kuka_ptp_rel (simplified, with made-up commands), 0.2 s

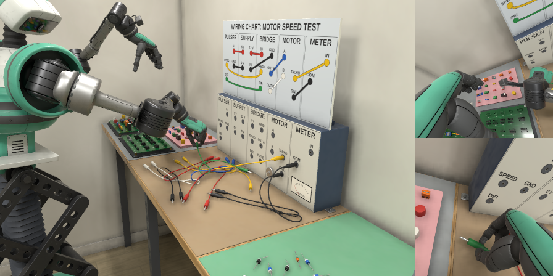R joints 67 33 -73 85 28 -84 100, 616 -171 40, 11 11 -99, 70 -72 0, 0, tips 15 36 123, 16 58 124, 7 45 63, -10 43 56, -22 42 51. L joints 91 9 -55 97 47 -115 65, 489 -39 353, 0 0 -100, -100 0 0, 96, tips 15 12 123, 21 -106 124, 4 -106 125, -13 -107 122, -28 -104 102. Torso joints 253. Base. Camera -320 -1164 510, 67 67 -31, 70 -71 -1

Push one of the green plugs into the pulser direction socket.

R: PTP_REL {A1 1.33, A2 -3.77, A3 1.15, A4 -4.53, A5 -0.79, A6 -1.00, A7 2.20}
R: GRIP(0.0)
L: PTP_REL {A1 0.03, A2 -0.05, A3 -0.01, A4 0.01, A5 -0.01, A6 -0.04, A7 0.04}
